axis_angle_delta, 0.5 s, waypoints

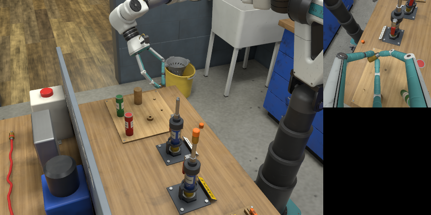R 458 -304 178, -31 56 -77, 90 -9 -42, 15, tips 0 -15 199, 11 6 198, -12 7 199. Base. Camera 842 607 804, -32 -73 -60, -92 38 2

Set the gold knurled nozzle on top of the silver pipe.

position: 2.6 10.6 8.0; rotation: 0.78 -0.33 0.53 44.4; gripper: 0.0; thumb: 0.0 0.4 -0.1; index: -0.4 -0.3 -0.2; middle: 0.5 -0.4 -0.2
